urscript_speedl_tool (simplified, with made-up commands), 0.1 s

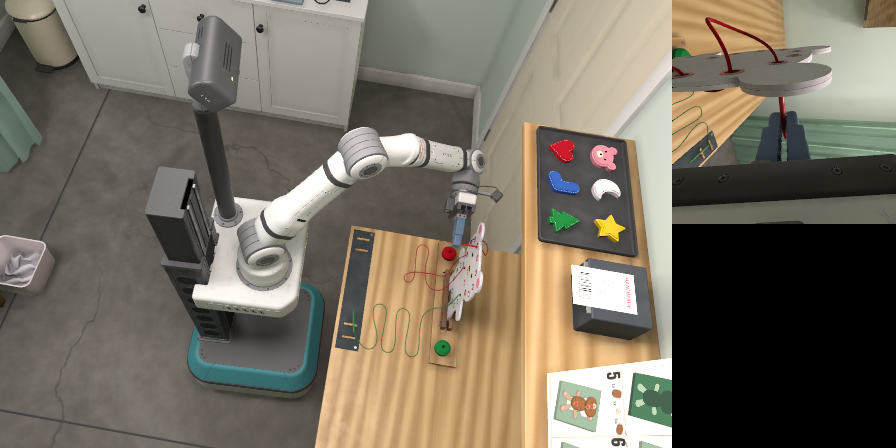R 401 1277 623, -18 26 -95, -4 -97 -26, 5. Base. Camera 1615, 6 89 46, 100 -7 0

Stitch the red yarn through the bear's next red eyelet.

speedl(in_tool([-0.040, 0.013, -0.054, -0.29, 0.12, 0.06]), a=5)
rq_move(240)
set_base([0.000, 0.000, 0.00])
